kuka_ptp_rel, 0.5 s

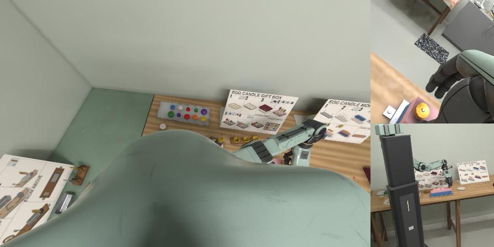R joints 81 45 47 -34 -108 111, 58 -628 926, 0 0 -100, -95 32 0, 51, tips 20 22 148, 31 92 150, 9 92 150, -13 49 80. Torso joints 725. Base. Camera 90 -15 1684, 43 -10 -90, -23 -97 0

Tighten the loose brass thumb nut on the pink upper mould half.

PTP_REL {A1 -1.76, A2 -10.32, A3 21.45, A4 -3.82, A5 -1.75, A6 -17.23}
GRIP(47.4)
SET_thumb({thumb_x -1.0, thumb_y -3.0, thumb_z 0.0})
SET_index({index_x 0.0, index_y -1.0, index_z 0.0})
SET_middle({middle_x 0.1, middle_y -1.1, middle_z 0.0})
SET_ring({ring_x 0.0, ring_y -0.1, ring_z 0.9})
